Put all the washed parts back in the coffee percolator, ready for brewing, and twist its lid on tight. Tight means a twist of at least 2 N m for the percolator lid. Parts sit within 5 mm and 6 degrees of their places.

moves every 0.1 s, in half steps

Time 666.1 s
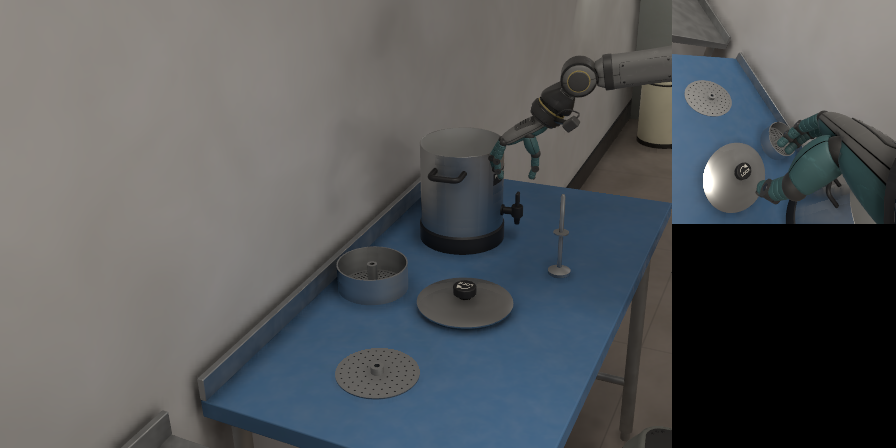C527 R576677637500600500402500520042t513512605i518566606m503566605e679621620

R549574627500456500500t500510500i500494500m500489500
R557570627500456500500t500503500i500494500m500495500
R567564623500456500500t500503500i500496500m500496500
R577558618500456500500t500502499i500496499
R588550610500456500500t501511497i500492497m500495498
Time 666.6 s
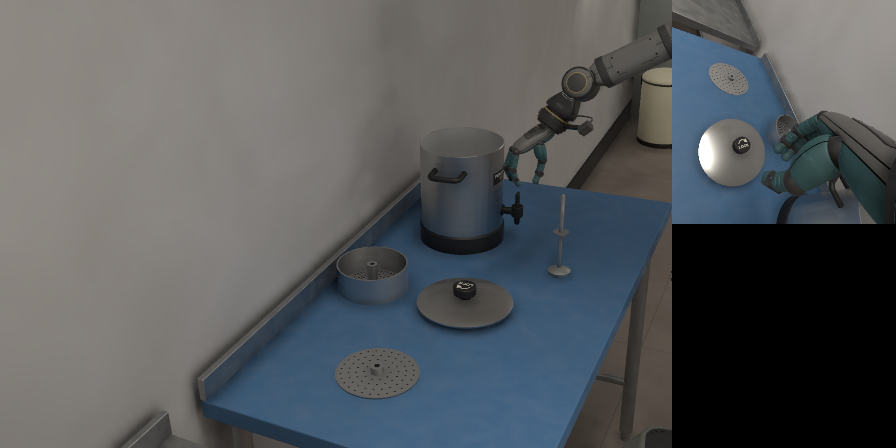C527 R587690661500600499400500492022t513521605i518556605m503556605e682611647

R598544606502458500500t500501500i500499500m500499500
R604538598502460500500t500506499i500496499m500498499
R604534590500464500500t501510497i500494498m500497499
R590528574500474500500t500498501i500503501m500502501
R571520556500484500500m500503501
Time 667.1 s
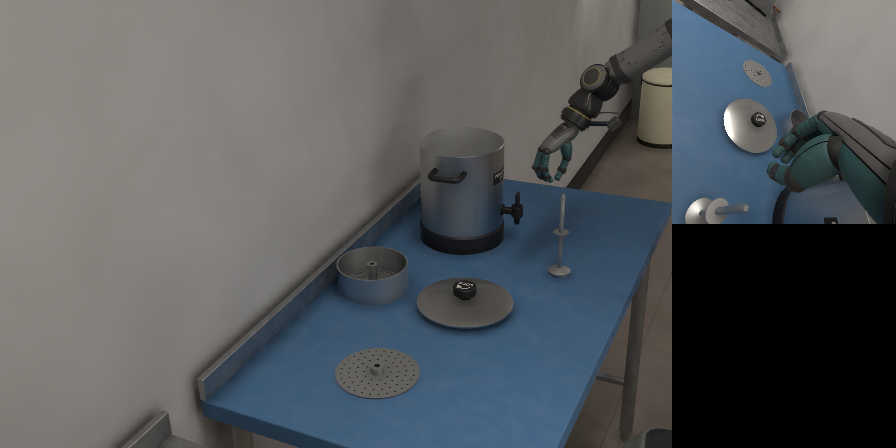C527 R606698679500600500405500468008t514531602i518549603m504553604e691610665

R547512535i500506502m500503501
hold
hold
hold
hold
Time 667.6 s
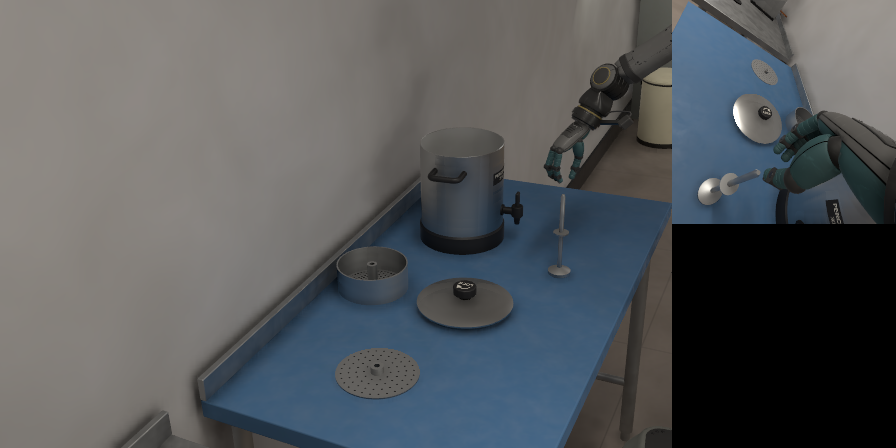C527 R612699684500600500406500465019t513523605i518555605m503555605e696611669

hold
hold
hold
R498500502
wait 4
R498516504
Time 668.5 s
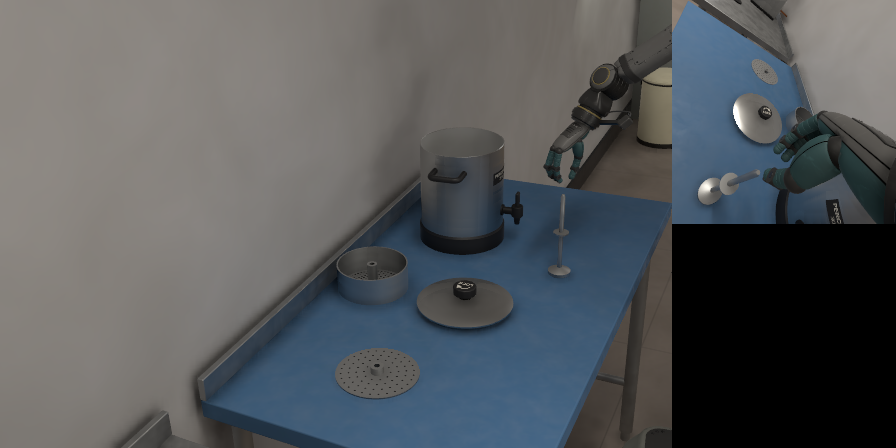C527 R611699684500600500406500465019t513523605i518555605m503555605e696611669

R498532504e478502506
R498550504e477508527
R500560504t500504500i500497500m500497500e483514546
R500564504t500506500i500495500m500495500
R500562502t500506500i500494500m500495500
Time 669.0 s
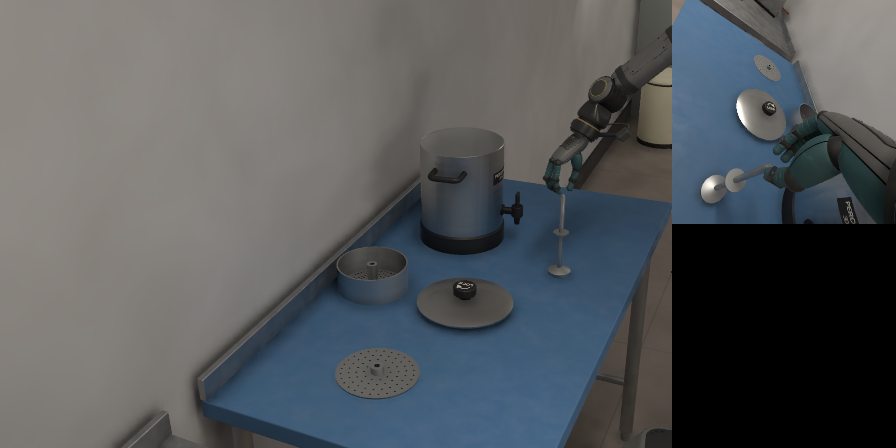C527 R611708684500600500406499465014t513526605i518553606m503553605e693613675

R500556502t500506500i500494500m500495500
R500546500t500505500i500494500m500495500
R500532500t500505500i500494500m500495500
Rt500501500i500494500
Rt500505498i500497498m500499499
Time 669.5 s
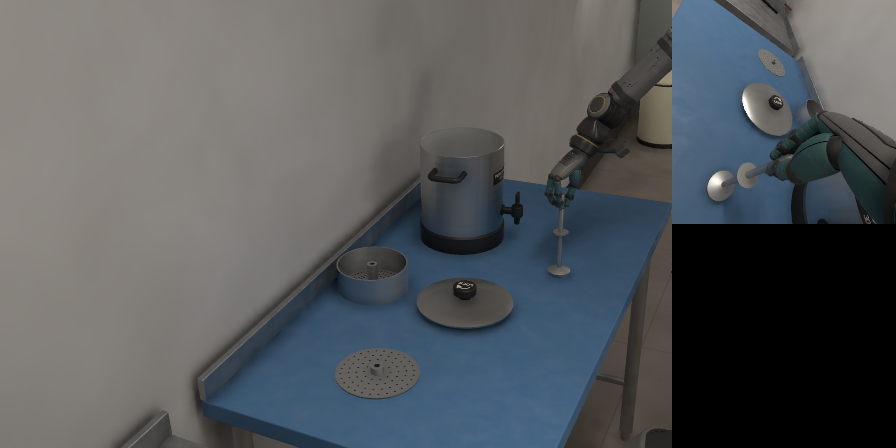C527 R611716684500600500406500465003t513531605i518546606m503547606e691616683

Rt500509497i499497498m500499499
hold
Rm500498499
Rt500506498
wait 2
R498486502
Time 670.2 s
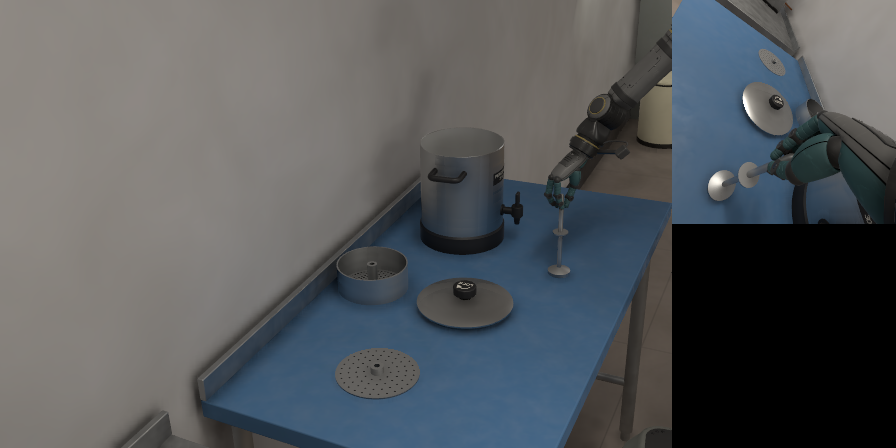C527 R611716684500600500406500465002t513532605i517546605m503548605e691616684

R496472504
R490458516
R483448532
R473436555500502500500
R468424573500504500500
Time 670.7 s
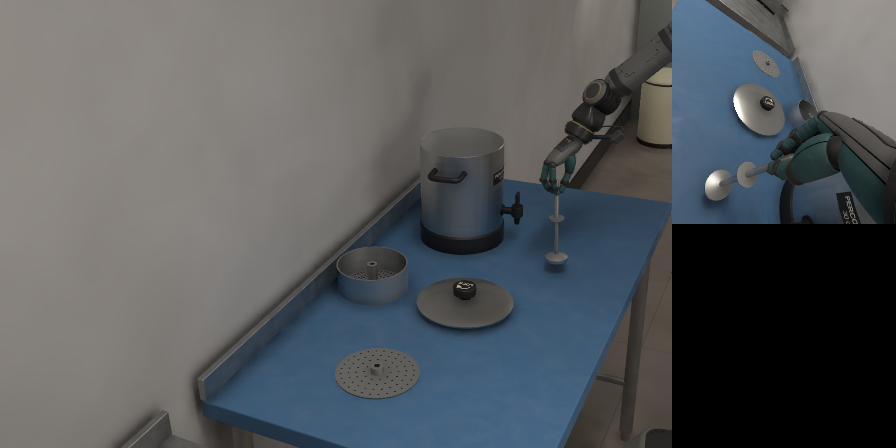C527 R609708689500600500406500465002t513532605i517546605m503548605e691614679

R468408585500506500500
R470396587500508500500
R476388587500510500500
R480382584500510500500
R484378582500510500500
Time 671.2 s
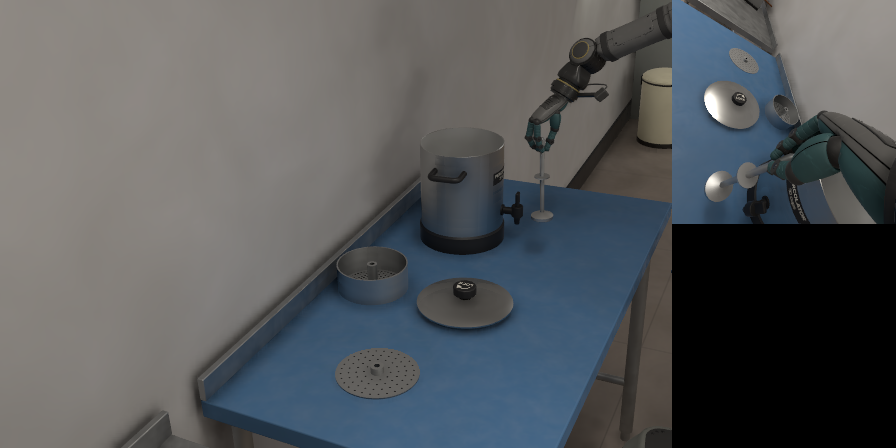C527 R603688705500600500405500470002t513532605i517546605m503548605e690614677

R486376580500510500500
R488376578500510500500
R488376578500510500500
R486378578500510500500
R484382578500510500500
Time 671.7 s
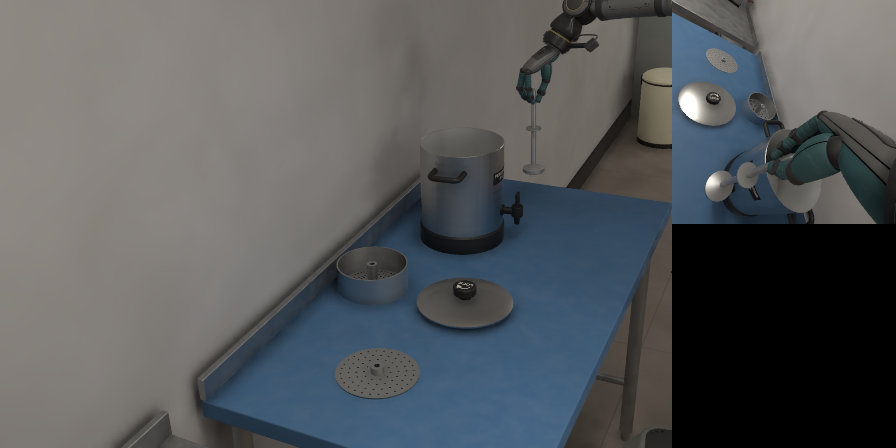C527 R601664720500600500403499476002t513532605i517546605m503548605e688615681

R480392574
R477406567500506500500
R477428555
R481448542
R489468526
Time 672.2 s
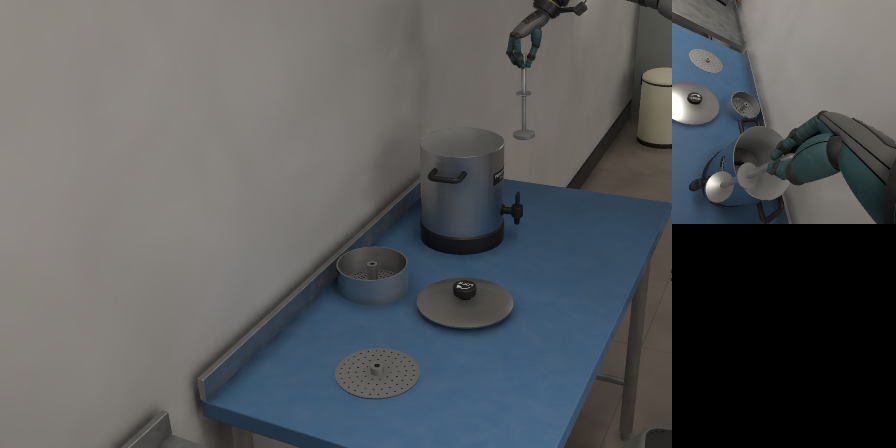C527 R597649731500600499402500479002t513532605i517546605m503548605e680622691

R494484514502502500500
hold
hold
hold
hold
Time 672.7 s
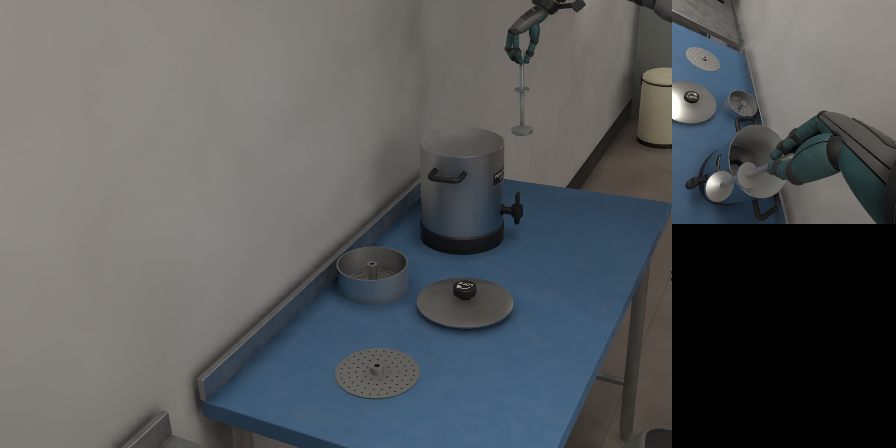C527 R596647732500600500402500480002t513532605i517546605m503548605e678623692

B503502499
B512508494
B524516488
B536523482
R490502498 B545529478
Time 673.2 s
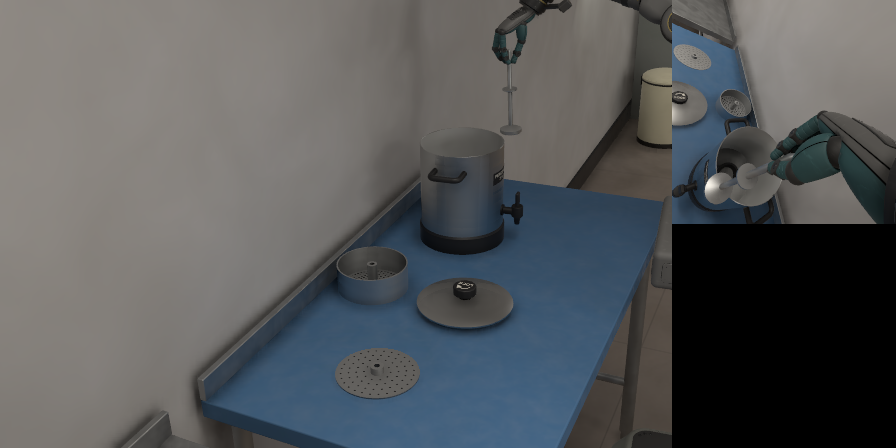C527 R587647733500600500401500483002t513532605i517546605m503548605e670623690

B551532475
B552533475
B550531476
B544528479
B534522483
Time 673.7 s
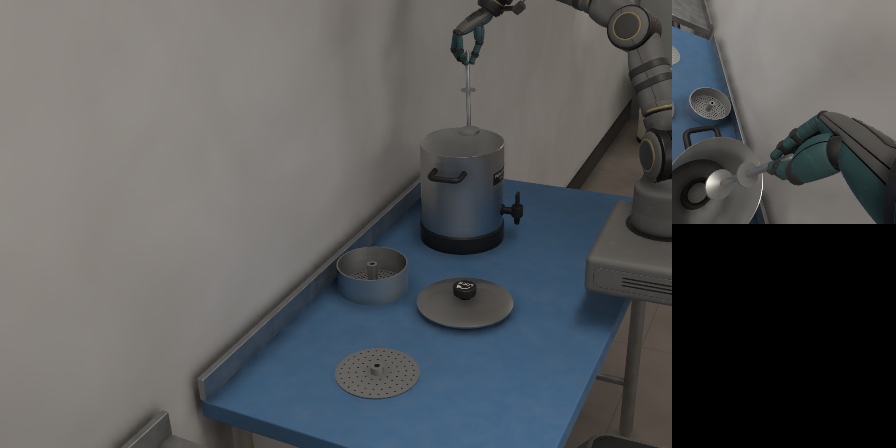C527 R565648738500600500400500492002t513532605i517546605m503548605e644623688

Rt499506498m501497498 B521514489
B509506495
hold
hold
hold
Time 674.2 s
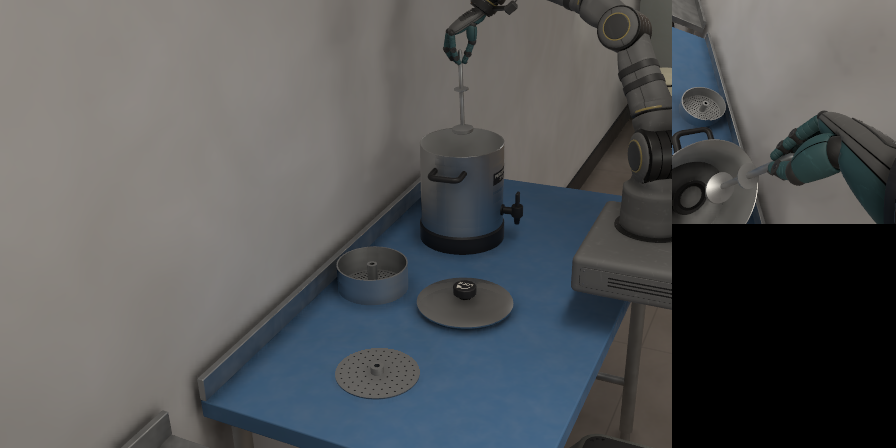C527 R563647739500600500400500493002t512532604i517546605m504548605e638623688

hold
R500510500
R500522500
R502540498500500502500
R500556498
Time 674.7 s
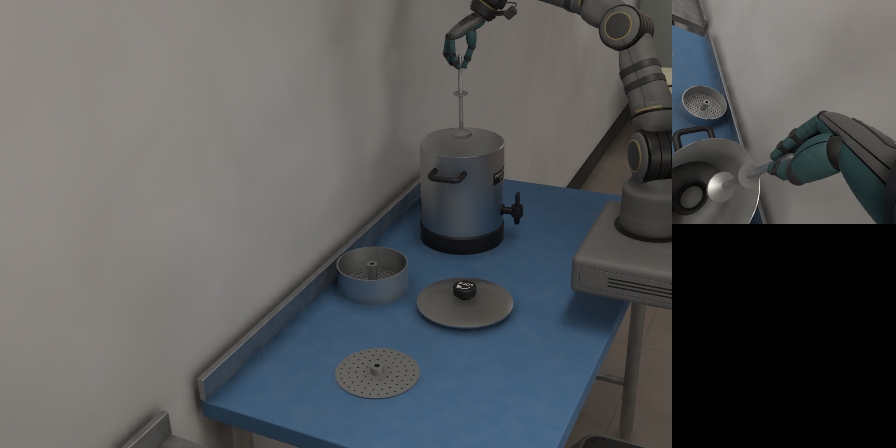C527 R562651739499600500400499493002t512532604i517546605m504548605e639623687

R502574498500500504500
R502590498
R502600498500500504500
R502606496
R502608498
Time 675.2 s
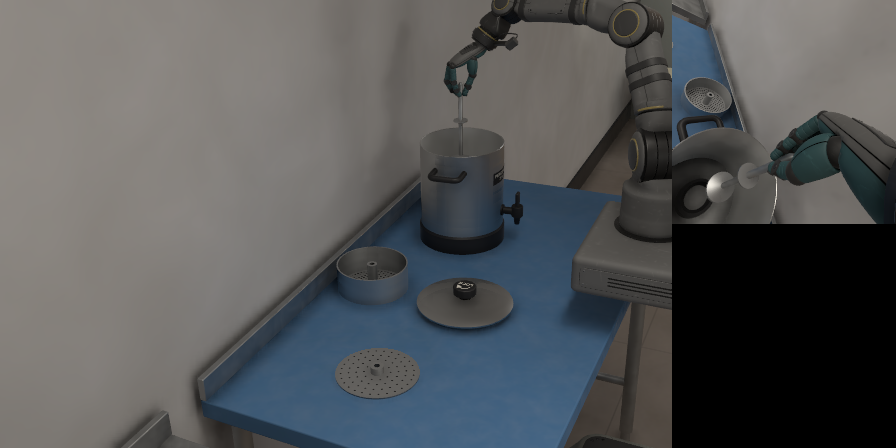C527 R563668738497600500400497493002t512532604i517546605m504548605e643621686

R500608498
R500608500
R500606500
R500604500
R500598500
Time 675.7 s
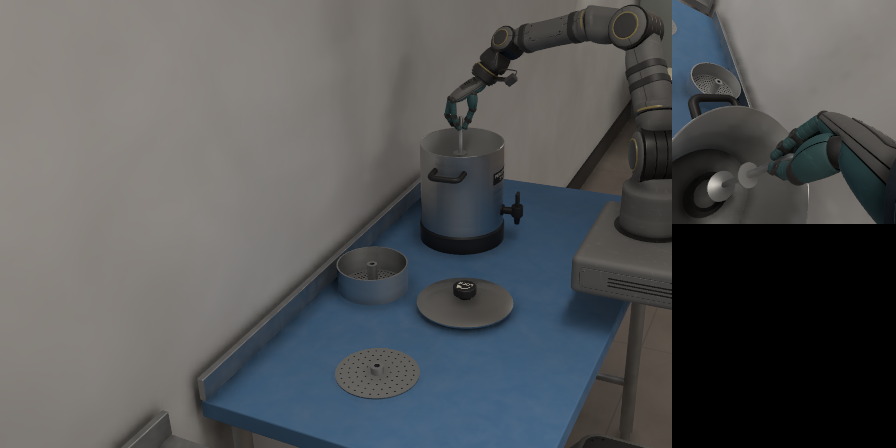C527 R563689738497600500400497493002t512532604i517546605m504548605e645624690

R500588500
R500572500
R500558498
R500544498
R500534498
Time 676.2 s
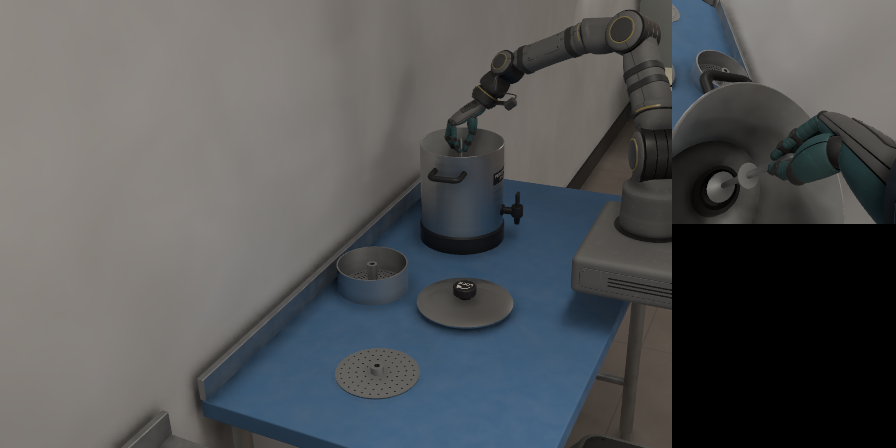C527 R563702738497600500400497493002t512532604i517546605m504548605e645628694

R500528500t501506498
hold
hold
R500504500
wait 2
Rt500503499i500498500m500499500
Rt499500500i500501500m500500501
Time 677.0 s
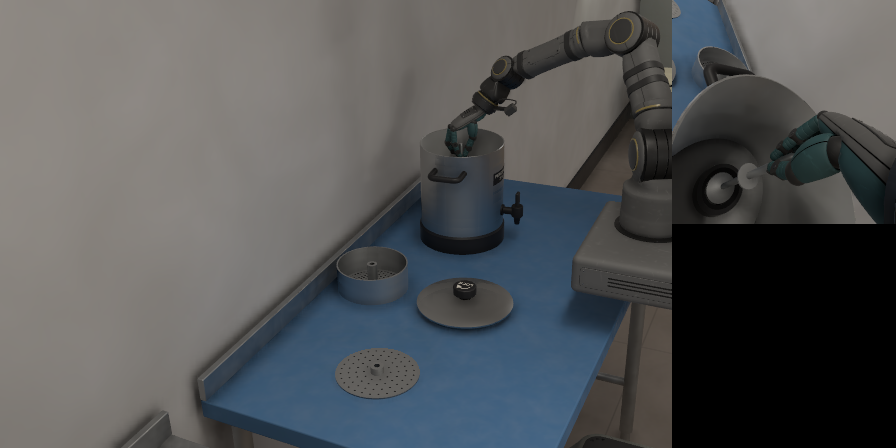C527 R563704738497600500400497493002t513532604i517545606m504548605e645629695

R500500502t500499500m500501500
R500496502t500498500i500502500m500502500
R500482500t500498500i500503500m500502499
R500468500t500497500i500504500m500503500
R498450498t500492500i500510500m500508500
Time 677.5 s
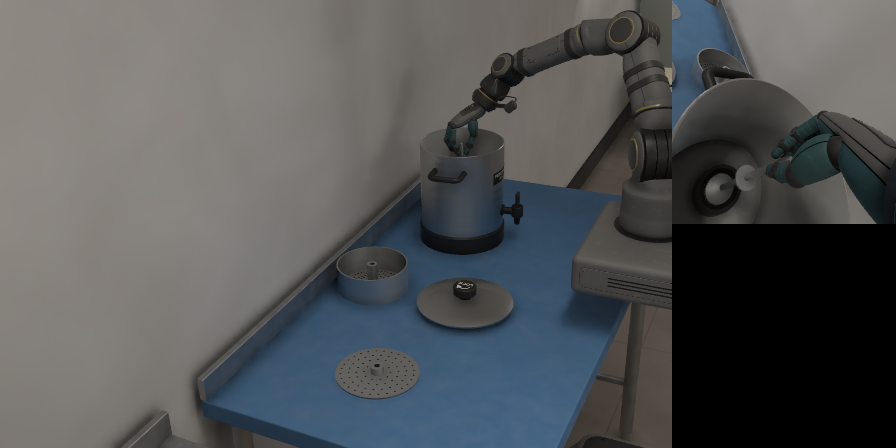C527 R563702738497600500400497493009t513529605i517549605m504552605e645628694

R494442496t500487500i500514500m500513500
R482442480t500487500i500513500m500512500
R463450461m500507500
R441456433500502500500
R422462414
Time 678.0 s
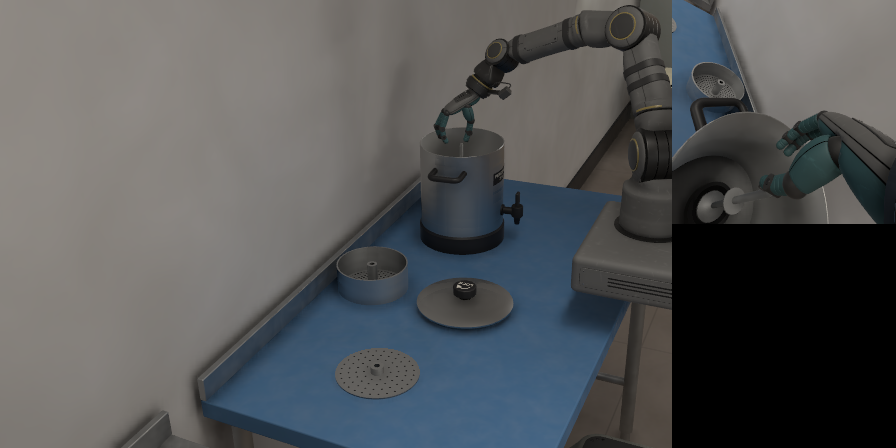C527 R557692732497600500400497493036t513515605i517564605m504564605e643624690

R408466400500504498500
R402474394500504498500
R400492390500506498500
R398512392
R402538396500506500500
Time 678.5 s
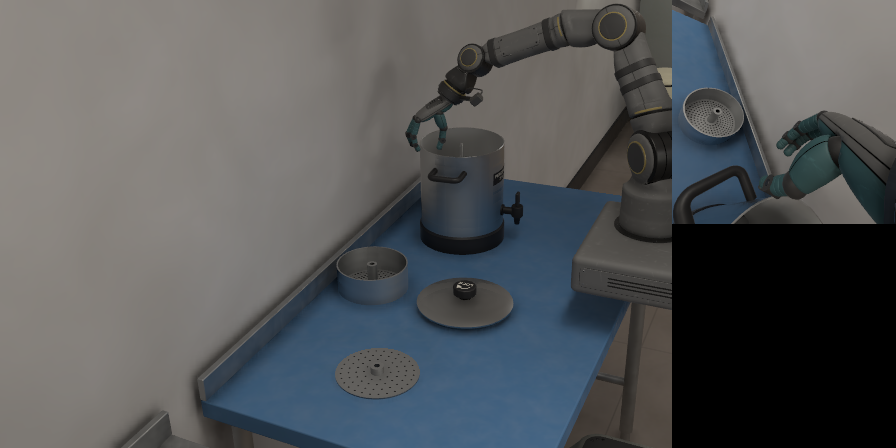C527 R539690712499600501400499496037t513515605i517564605m504564605e634621682

R404560404500506500500
R410582412
R416596420500506500500
R422606426
R426614432500506498500
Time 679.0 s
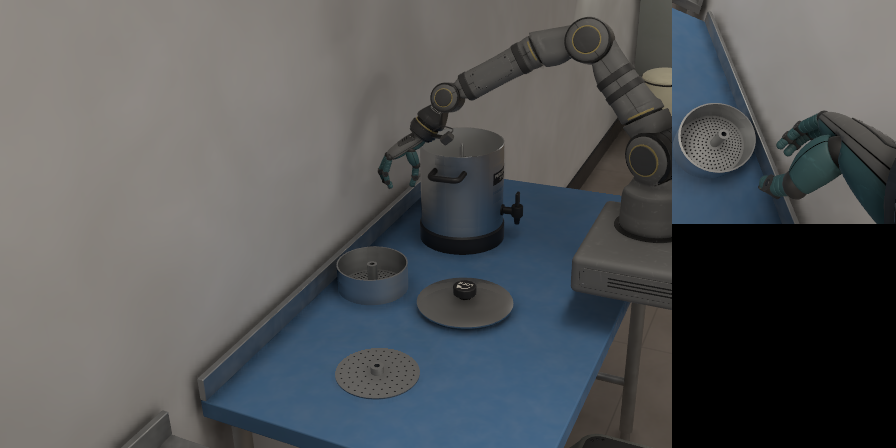C527 R522706696499600500400499500037t513515605i517564605m504564605e619626680

R429618434
R431620438500506498500
R435618439
R439614443500504500500
R449596453
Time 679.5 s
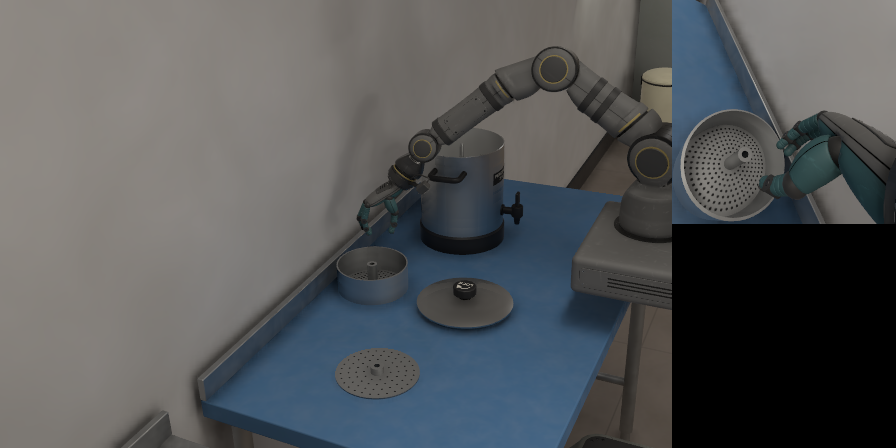C527 R510728684501600500400501503037t513515605i517564605m504564605e602638676

R459576463
R476548479
hold
R496508496
hold
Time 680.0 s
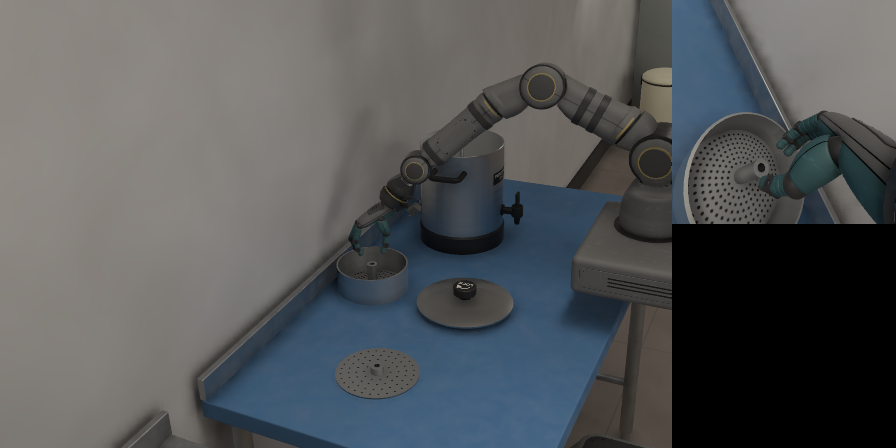C527 R505736680500600500400500503037t513515605i517564605m504564605e596645673

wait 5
R502498502
hold
hold
hold
R500518500
R500536500t500504500i500497500m500498500
R500554500t500506500i500495500m500495500
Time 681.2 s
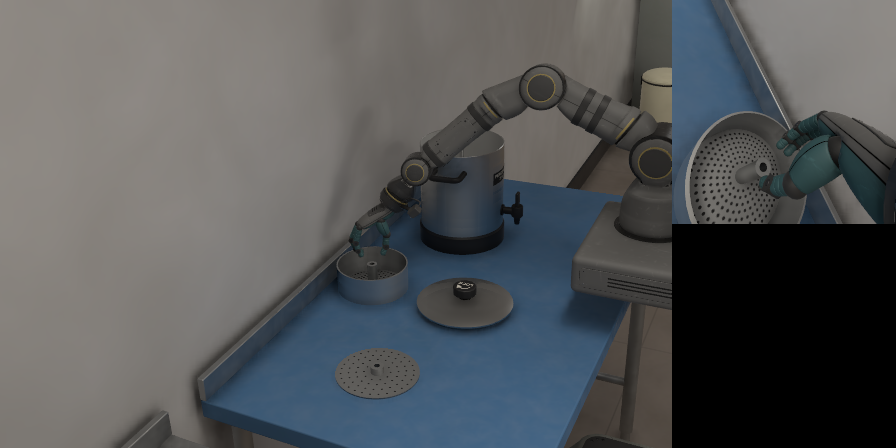C527 R505738680500600500400500503036t513515605i517563605m504564605e595646673

R500560500t500506500
R500558500t500505500i500495500m500495500
R500550500t500505500i500495500m500495500
R502534502t500505500i500495500m500495500
R500518502t500504500i500495500m500495500
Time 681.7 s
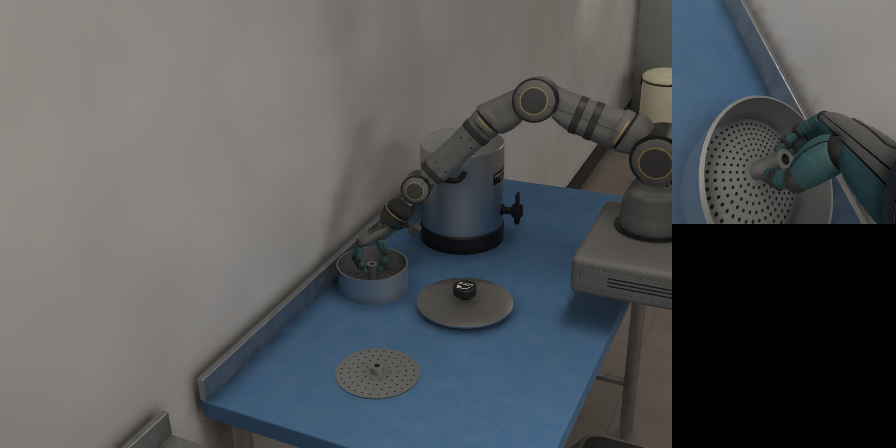C527 R505748680500600500400500503020t513523605i517556605m504556605e592652674

Rt499500500m500495500
Ri501500500m500498500
Rt500507498i500496498m500500499
Rt501513496i500493498m500499499
hold
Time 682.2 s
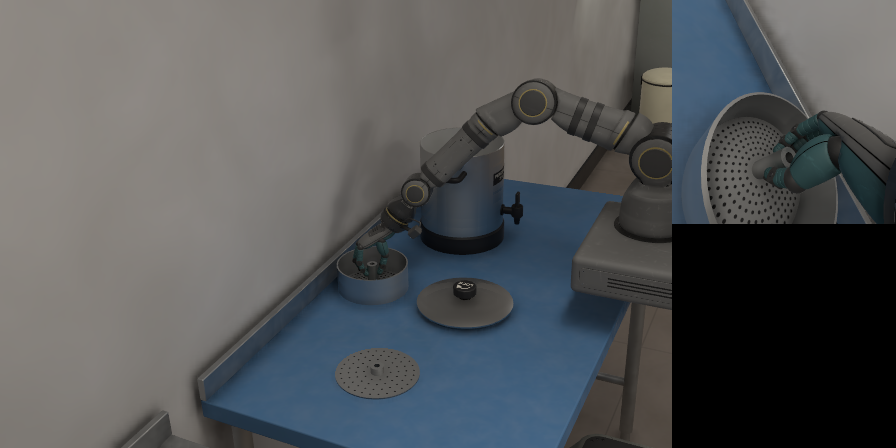C527 R505749680500600500400500503016t513525604i518554605m504554605e592653674

Rt501511497m500498499
Ri499493498m500497499
hold
hold
R502478502t501511497i499492498
R504452502
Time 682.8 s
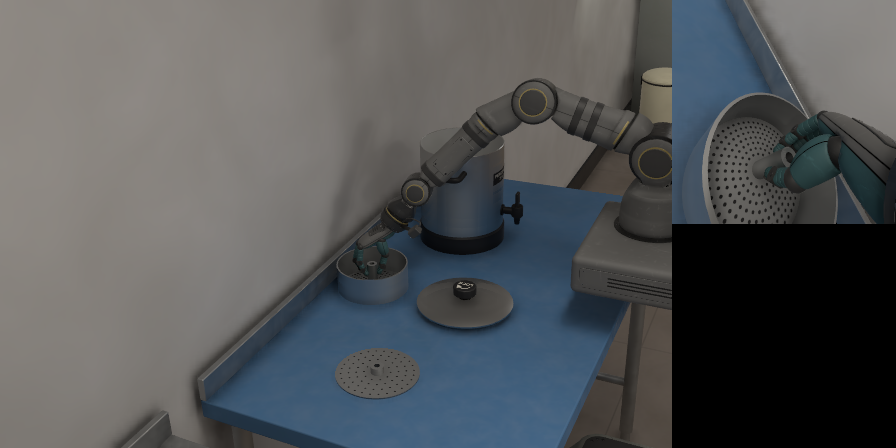C527 R505748680500600500400500503016t513525604i517554605m503554605e592653674

R510412504500502500500t501512497
R518384508i500491497
R528362511500506500500m500496499
R536352517500508500500t501514496i500490497
R537346523500510500500
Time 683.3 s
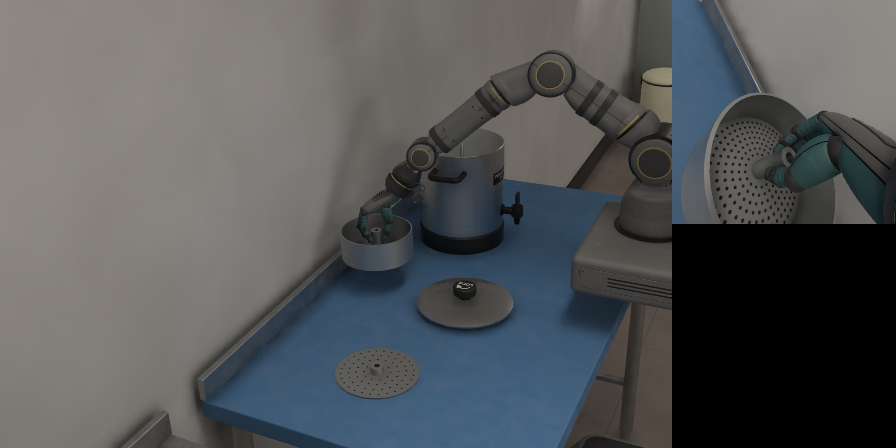C527 R509726682500600500400500506015t513525604i518554605m503554605e600639673

R535346529500510500500
R533348537500510500500
R533350543500510500500
R541356555500510498500
R551364565500510500500
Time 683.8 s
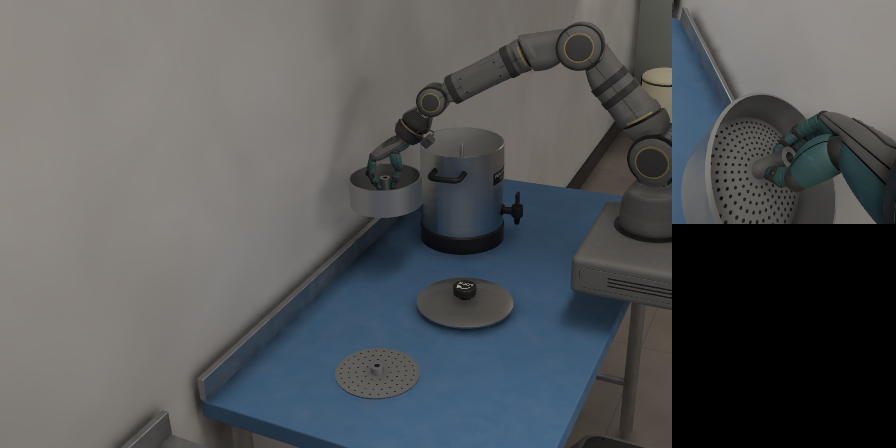C527 R516698689500600500401500513015t513526604i518554605m503554605e612625670

R566380577500510500500
R580398586500510500500
R592420596500510498500
R600442604500510498500
R606462610500510498500
